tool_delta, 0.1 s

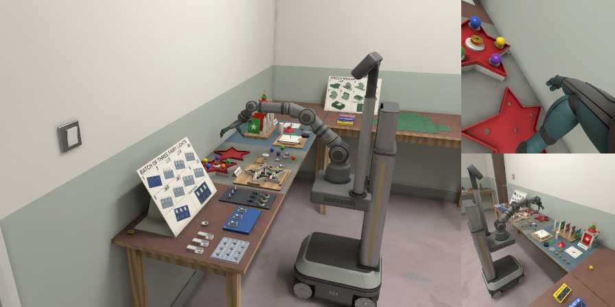R 13 742 2119, 0 100 -1, -100 0 3, 81, tips 13 -31 89, 17 110 89, 3 110 91. Base. Camera 1640, 0 37 93, 100 1 0

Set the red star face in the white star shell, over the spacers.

R499501500500500500500i500499501m500500500
